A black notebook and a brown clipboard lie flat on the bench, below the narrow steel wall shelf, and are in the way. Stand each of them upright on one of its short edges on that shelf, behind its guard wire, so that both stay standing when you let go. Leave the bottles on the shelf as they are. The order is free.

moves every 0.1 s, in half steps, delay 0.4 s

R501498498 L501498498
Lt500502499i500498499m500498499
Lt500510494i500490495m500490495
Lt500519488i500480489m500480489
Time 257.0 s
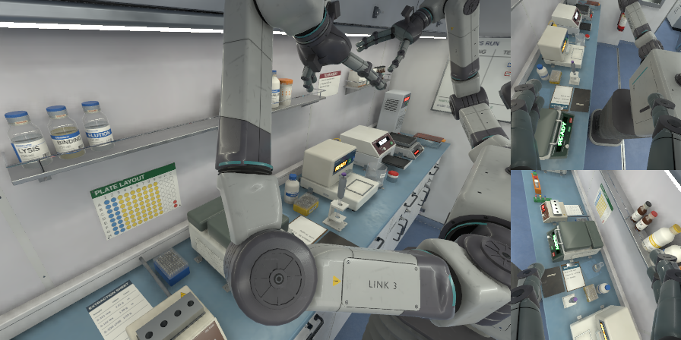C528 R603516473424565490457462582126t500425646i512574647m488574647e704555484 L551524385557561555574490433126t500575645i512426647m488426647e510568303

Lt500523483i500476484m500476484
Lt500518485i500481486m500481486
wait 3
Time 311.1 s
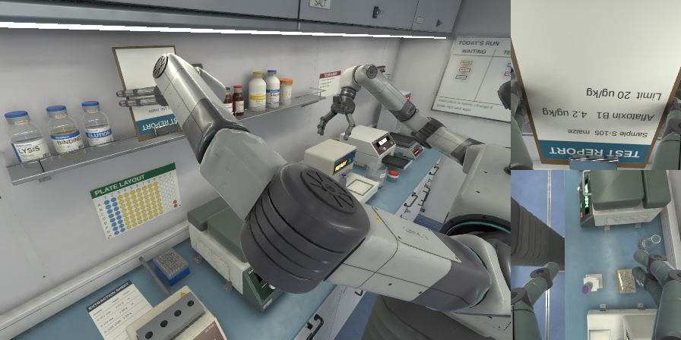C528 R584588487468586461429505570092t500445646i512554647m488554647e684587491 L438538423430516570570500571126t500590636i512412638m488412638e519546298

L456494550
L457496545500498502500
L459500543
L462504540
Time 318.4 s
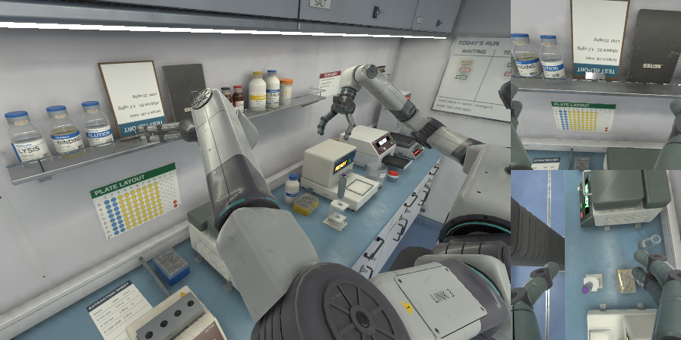C528 R584588487468586461429505570092t500445646i512554647m488554647e684587491 L454555407429515569570500571126t500595632i512406634m488406633e521559276

hold
hold
hold
hold
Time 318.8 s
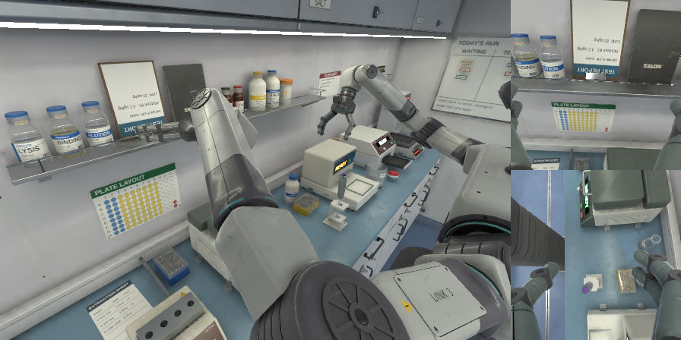C528 R584588487468586461429505570092t500445646i512554647m488554647e684587491 L454555407429516569570500571126t500595632i512406634m488406633e521558277

hold
hold
hold
hold
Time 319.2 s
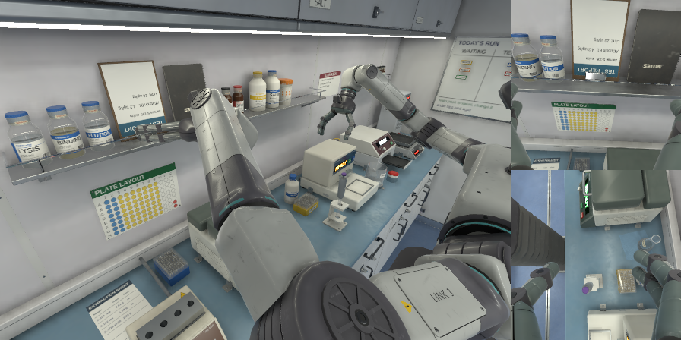C528 R584588487468586461429505570092t500445646i512554647m488554647e684587491 L454555407429515569570500571126t500595632i512406634m488406633e521558277

hold
hold
hold
hold
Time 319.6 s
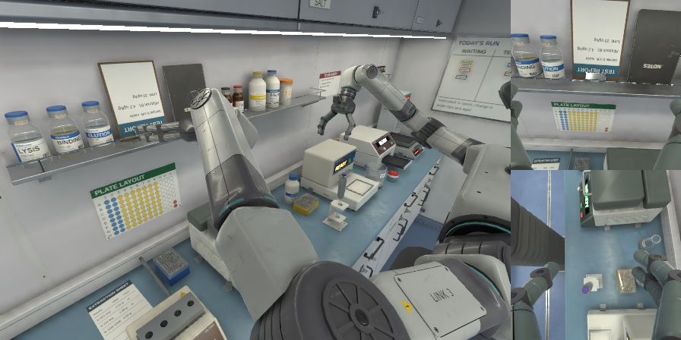C528 R584588487468586461429505570092t500445646i512554647m488554647e684587491 L454555407429515569570500571126t500595632i512406634m488406633e521558277

done
